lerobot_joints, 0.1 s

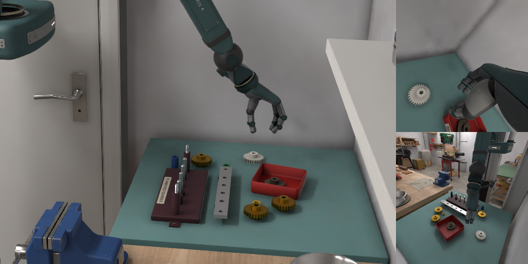R joints -19 74 74 -5 0, 688 231 126, 0 0 -100, 94 33 0, 40, tips 15 19 125, 21 74 125, 4 74 125. Torso joints 936. Camera 639 -1455 775, -7 93 -37, 100 9 3
{"j1.pos": -18.9, "j2.pos": 74.2, "j3.pos": 74.0, "j4.pos": -5.4, "j5.pos": -0.5, "grip.pos": 42, "thumb_x.pos": 14.8, "thumb_y.pos": 19.0, "thumb_z.pos": 124.6, "index_x.pos": 20.8, "index_y.pos": 74.1, "index_z.pos": 125.2, "middle_x.pos": 3.9, "middle_y.pos": 74.2, "middle_z.pos": 125.2, "t1.pos": 935.9}

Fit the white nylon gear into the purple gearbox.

{"j1.pos": -22.9, "j2.pos": 78.8, "j3.pos": 69.2, "j4.pos": -4.8, "j5.pos": -0.2, "grip.pos": 42, "thumb_x.pos": 14.8, "thumb_y.pos": 19.2, "thumb_z.pos": 124.6, "index_x.pos": 20.7, "index_y.pos": 74.0, "index_z.pos": 125.2, "middle_x.pos": 3.8, "middle_y.pos": 74.7, "middle_z.pos": 125.1, "t1.pos": 935.8}
